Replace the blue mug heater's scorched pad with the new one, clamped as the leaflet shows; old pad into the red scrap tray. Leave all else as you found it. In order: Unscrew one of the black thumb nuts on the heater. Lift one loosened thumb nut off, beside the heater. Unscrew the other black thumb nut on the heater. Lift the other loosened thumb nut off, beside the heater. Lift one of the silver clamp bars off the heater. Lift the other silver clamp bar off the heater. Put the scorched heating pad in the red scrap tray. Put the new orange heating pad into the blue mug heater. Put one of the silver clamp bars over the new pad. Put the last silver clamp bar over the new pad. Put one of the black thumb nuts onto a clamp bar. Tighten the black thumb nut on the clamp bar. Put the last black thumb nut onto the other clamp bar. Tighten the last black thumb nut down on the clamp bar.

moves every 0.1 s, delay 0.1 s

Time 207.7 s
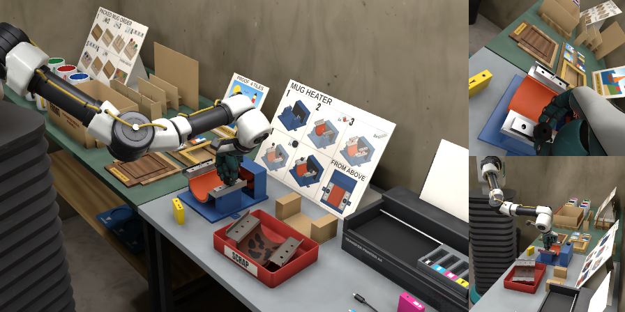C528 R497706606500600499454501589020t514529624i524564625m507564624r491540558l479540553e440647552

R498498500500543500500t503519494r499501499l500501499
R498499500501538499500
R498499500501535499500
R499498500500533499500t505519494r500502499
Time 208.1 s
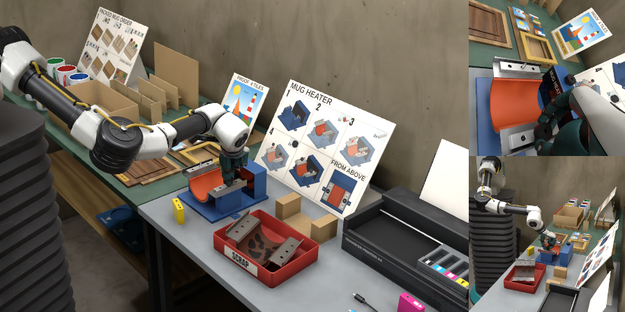C528 R496706606499600499511501599019t513530624i524563625m506564624r490542557l478541551e436640532

R499499501500533500500
R499499501500533499500
R498498501500534499500
R499498501499538499500
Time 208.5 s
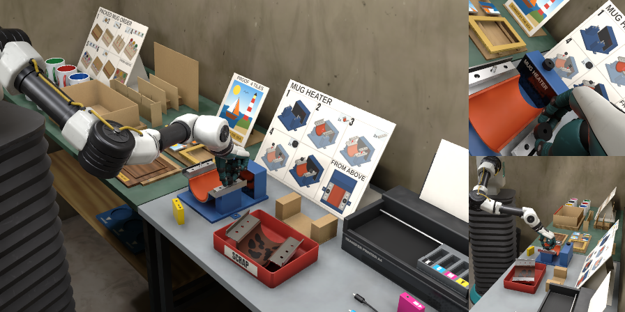C528 R496706606499600500554500584019t514530624i524563625m506564624r490543556l478541551e432640526

R499498501499545499500
R499498501500550499500
R499498501500556499500
R500498501499559499500t505519494i498491497m500491496
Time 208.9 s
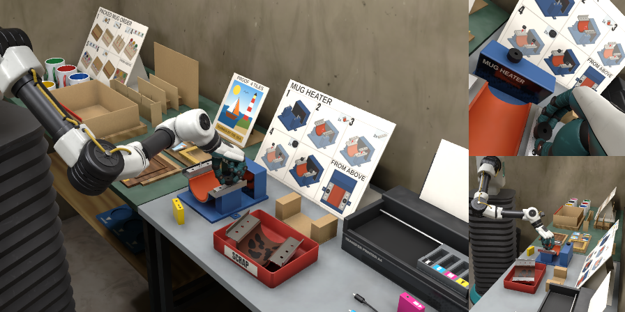C528 R496706606499600501592500539019t514530624i524564625m506565624r490543556l478541551e424655532

R500498501498560500500
R500498501498560500500
R500498501499560500500
R500498500499560500500
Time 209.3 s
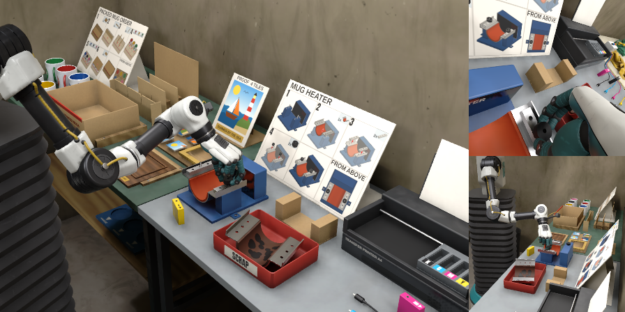C528 R496706606499600501591501459019t516529624i524564625m506564624r490543556l478541551e417671559

R499498500499561500500
R499498500498553500500t503513496i499494498m500495498
R499498500498532500500t501503500i500499500m500499500
R499497500t500499500i500502500m500502500
